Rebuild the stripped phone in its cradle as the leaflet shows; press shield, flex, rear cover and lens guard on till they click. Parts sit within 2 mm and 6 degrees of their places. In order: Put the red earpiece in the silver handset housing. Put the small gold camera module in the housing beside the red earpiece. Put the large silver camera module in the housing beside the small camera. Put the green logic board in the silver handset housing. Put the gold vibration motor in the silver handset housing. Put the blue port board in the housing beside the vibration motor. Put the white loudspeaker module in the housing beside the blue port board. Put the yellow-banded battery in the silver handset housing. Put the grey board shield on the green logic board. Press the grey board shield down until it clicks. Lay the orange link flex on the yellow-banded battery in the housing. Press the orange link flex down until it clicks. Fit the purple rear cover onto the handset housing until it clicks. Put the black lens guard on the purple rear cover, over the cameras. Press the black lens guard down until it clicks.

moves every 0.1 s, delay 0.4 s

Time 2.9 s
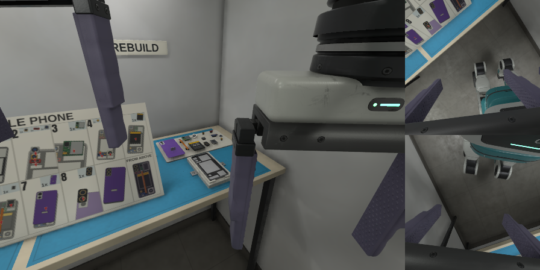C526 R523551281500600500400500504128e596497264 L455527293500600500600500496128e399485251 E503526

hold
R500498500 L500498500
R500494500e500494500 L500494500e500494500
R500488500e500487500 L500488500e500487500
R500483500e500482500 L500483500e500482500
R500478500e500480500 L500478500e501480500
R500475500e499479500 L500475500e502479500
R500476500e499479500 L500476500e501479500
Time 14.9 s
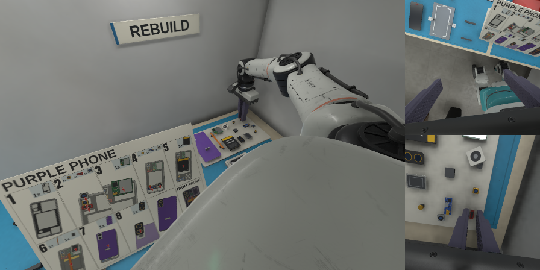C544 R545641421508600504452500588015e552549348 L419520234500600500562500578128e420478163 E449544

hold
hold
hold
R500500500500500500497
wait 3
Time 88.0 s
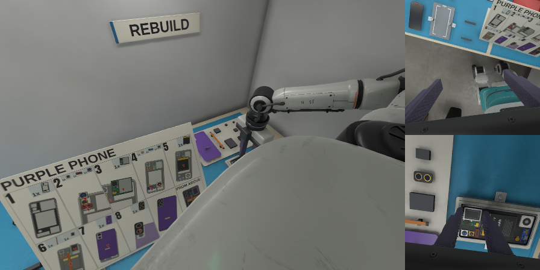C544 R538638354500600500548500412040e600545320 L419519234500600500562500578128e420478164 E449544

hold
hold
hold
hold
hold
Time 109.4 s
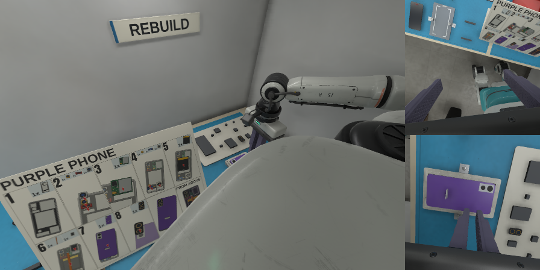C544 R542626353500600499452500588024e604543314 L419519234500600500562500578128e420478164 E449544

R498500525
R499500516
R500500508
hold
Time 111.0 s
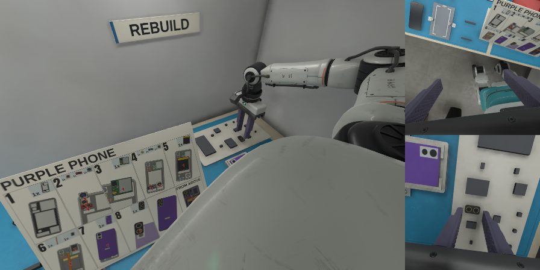C544 R539634385500600500452500588041e587542333 L419519234500600500562500578128e420478164 E449544

hold
hold
R500500500500500500492
hold
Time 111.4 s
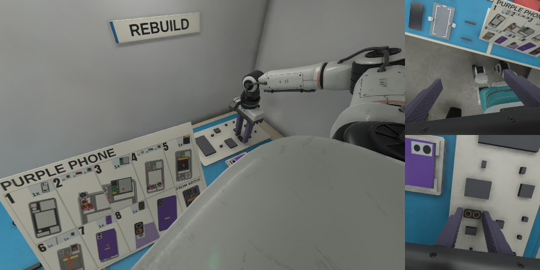C544 R539640385500600500452500588041e586542334 L419519234500600500562500578128e420478164 E449544

hold
hold
hold
hold
R500494500
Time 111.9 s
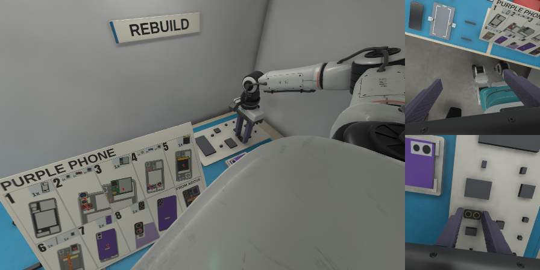C544 R539640385500600500452500588035e586542334 L419519234500600500562500578128e420478164 E449544

R499488497
R496483487
R491482474
R487487461
R484493452e512502486
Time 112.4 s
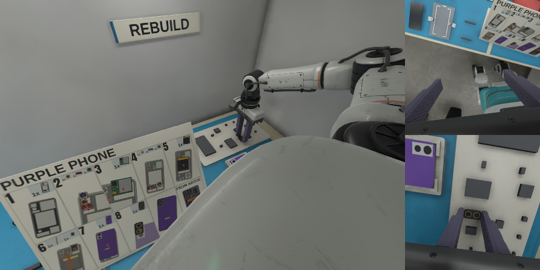C544 R538637384500600500452500588035e587542333 L419519234500600500562500578128e420478164 E449544

R484498450499500499500e509503490
R485501454
R488505462
R491508470
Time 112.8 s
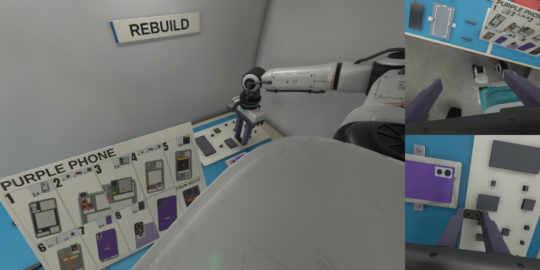C544 R534632371500600501452499588035e591542329 L419519234500600500562500578128e420478164 E449544

R494509482
R497508493
R499505498
R500502499500500500500
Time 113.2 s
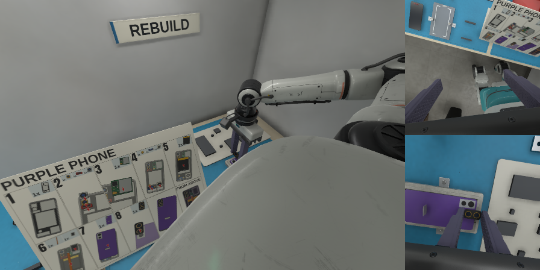C544 R528633353501600501452500588035e594542326 L419519234500600500562500578128e420478164 E449544

R500500500
hold
hold
R500502500
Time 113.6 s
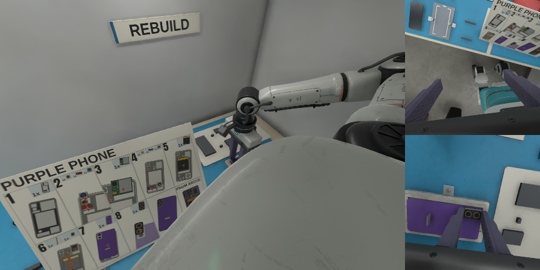C544 R527636349501600500452500588035e594542327 L419519234500600500562500578128e420478164 E449544

R500503500
R500504500
R500503501
R500502501
R500501500
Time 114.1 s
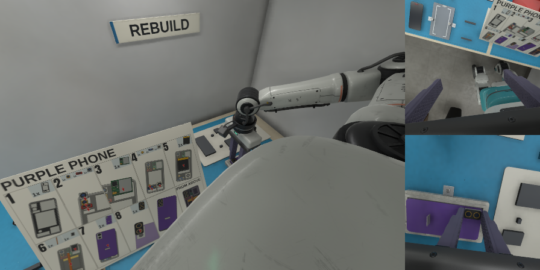C544 R527636349501600500452500588035e594542327 L419519234500600500562500578128e420478164 E449544

hold
hold
hold
R500501500500500500504
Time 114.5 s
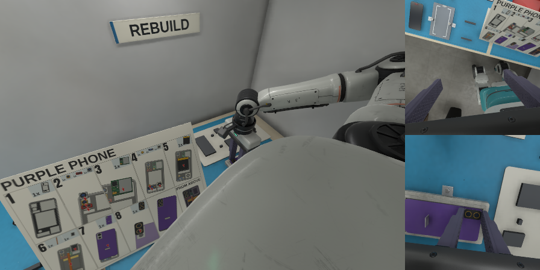C544 R527637349501600500452500588035e593542327 L419519234500600500562500578128e420478164 E449544

hold
hold
hold
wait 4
R500497500
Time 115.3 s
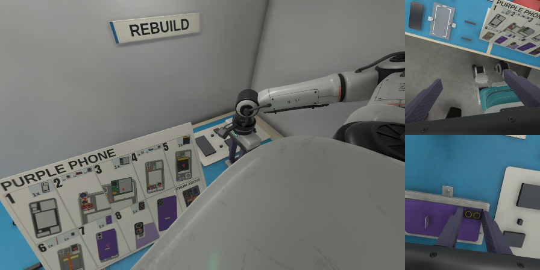C544 R527638349501600500452500588039e593542327 L419519234500600500562500578128e420478164 E449544

R500494500
hold
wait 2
R499500500500500500461
hold
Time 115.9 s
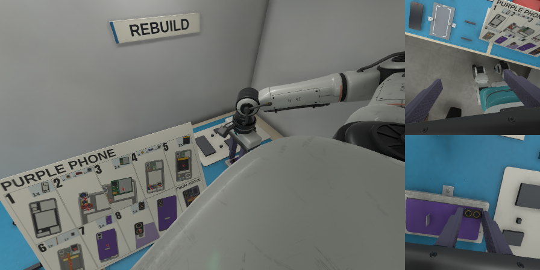C544 R527636350501600500452500588039e593542327 L419519234500600500562500578128e420478164 E449544

R500500500
hold
hold
hold
hold
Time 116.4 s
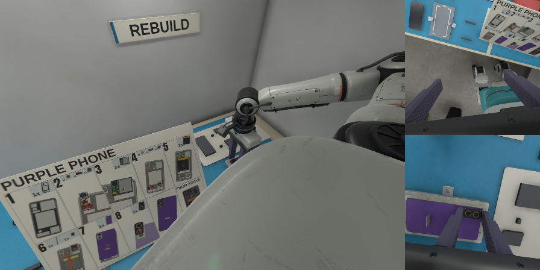C544 R527636349501600500452500588039e593542327 L419519234500600500562500578128e420478164 E449544

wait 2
R500502500
R500504500
R500505500
R500505500
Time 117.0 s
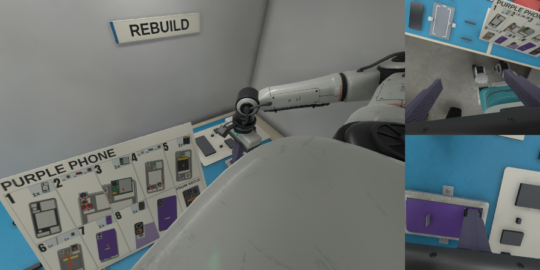C544 R527636349501600500452500588000e593542327 L419519234500600500562500578128e420478164 E449544

R500507500
R501509500
R501510500
R501511500
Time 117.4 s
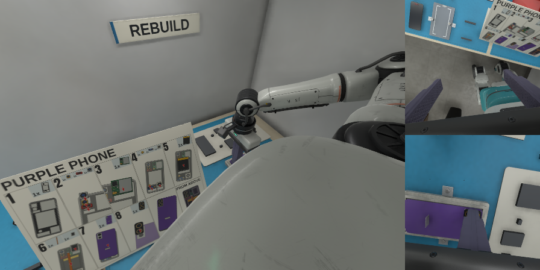C544 R527637350501600500452500588000e593542328 L419519234500600500562500578128e420478164 E449544

hold
hold
hold
R500503500
R500494500
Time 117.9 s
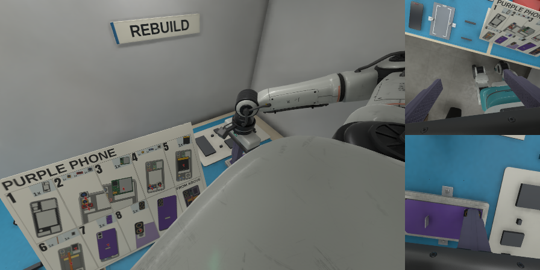C544 R527637350501600501452500588000e593542328 L419520234500600500562500578128e420478164 E449544

R500477500
R500462499500500501540e511501488
R500460498500500501540e510503489
R500465498500500500540e506503493
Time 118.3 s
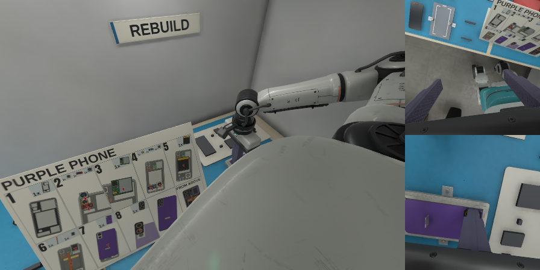C544 R527636349501600500452500588000e593542327 L419519234500600500562500578128e420478163 E449544

R501475499500500499540
R500484499500500499540
R500493499500500500528
hold
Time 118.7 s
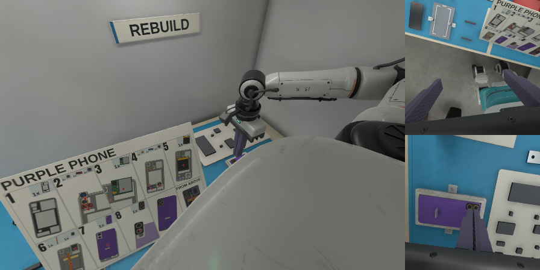C544 R527622349500600500452499588012e597542324 L419519234500600500562500578128e420478164 E449544

hold
hold
hold
hold
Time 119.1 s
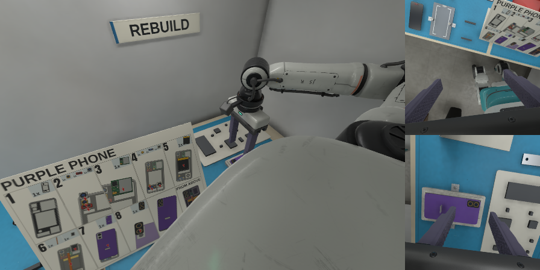C544 R527616349500600501452499588069e598543323 L419519234500600500562500578128e420478164 E449544

hold
hold
hold
hold
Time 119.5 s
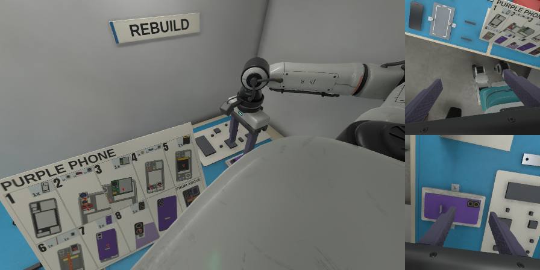C544 R527616349500600501452500588069e598543322 L419519234500600500562500578128e420478164 E449544

hold
hold
hold
hold
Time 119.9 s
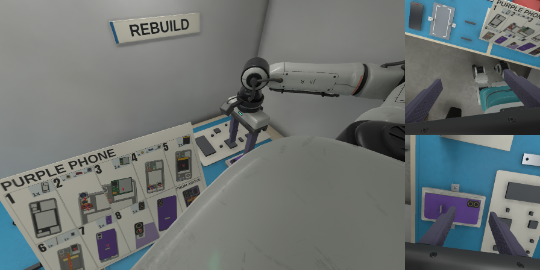C544 R527616349500600501452500588069e598543322 L419519234500600500562500578128e420478164 E449544

done
